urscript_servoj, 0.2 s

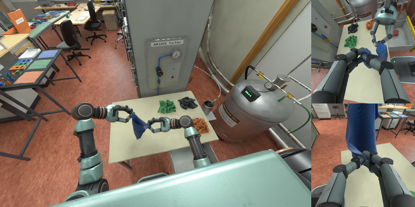R joints -11 -1 108 61 -75 8, 430 -37 1071, 32 85 -43, 95 -30 12, 0, tips 0 -5 146, 12 6 148, -12 4 146. L joints 8 -3 116 46 -102 12, 471 52 1173, 20 -74 -64, -95 0 -30, 0, tips 0 4 145, 12 -2 146, -12 -2 147. Torso joints 935. Base. Head -12 52. Camera 127 -16 1689, 60 -13 -79, -21 -98 0
servoj([-0.1963, -0.0094, 1.8881, 1.0602, -1.3066, 0.1400]) # right
rq_move(255) # right
set_thumb([0.000, -0.005, 0.146]) # right
set_index([0.012, 0.006, 0.148]) # right
set_middle([-0.012, 0.004, 0.146]) # right
servoj([0.1393, -0.0578, 2.0290, 0.8014, -1.7863, 0.2025]) # left
rq_move(255) # left
set_thumb([0.000, 0.004, 0.145]) # left
set_index([0.012, -0.002, 0.146]) # left
set_middle([-0.012, -0.002, 0.147]) # left
set_torso([0.935])
set_base([0.000, 0.000, 0.0000])
set_head([-0.2091, 0.9090])

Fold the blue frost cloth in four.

servoj([-0.1221, 0.0100, 1.9513, 0.9539, -1.4439, 0.1973]) # right
set_thumb([0.000, 0.021, 0.130]) # right
set_index([0.012, -0.017, 0.136]) # right
set_middle([-0.012, -0.015, 0.136]) # right
servoj([0.1223, -0.0479, 2.0629, 0.7504, -1.7949, 0.1884]) # left
set_thumb([0.000, -0.019, 0.131]) # left
set_index([0.012, 0.015, 0.137]) # left
set_middle([-0.012, 0.019, 0.136]) # left
set_base([0.000, 0.000, 0.0001])
set_head([-0.2064, 0.9090])
